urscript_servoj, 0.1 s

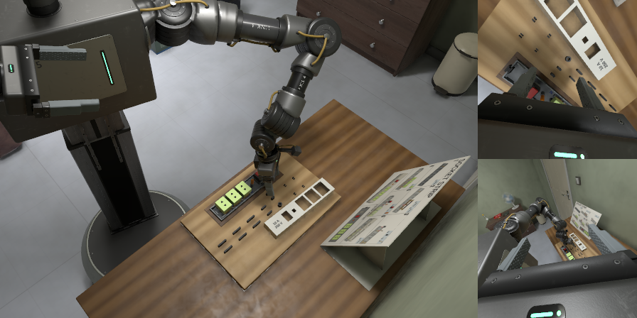R joints 103 32 -48 143 -50 -1 -37, 311 23 692, 7 95 -29, 99 -10 -8, 110. L joints 66 70 -114 121 -46 -43 -2, 337 449 107, 22 13 -97, 75 -66 8, 76. Torso joints 886. Camera 862 20 1157, -51 29 -81, 45 89 3
servoj([1.7932, 0.5597, -0.8345, 2.4938, -0.8718, -0.0145, -0.6518]) # right
rq_move(0) # right
servoj([1.1537, 1.2304, -1.9855, 2.1139, -0.7990, -0.7554, -0.0360]) # left
rq_move(78) # left
set_torso([0.886])

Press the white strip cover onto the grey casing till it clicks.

servoj([1.7929, 0.5590, -0.8346, 2.4922, -0.8717, -0.0136, -0.6529]) # right
servoj([1.1746, 1.1900, -1.9338, 1.9623, -0.8895, -0.5712, 0.2488]) # left
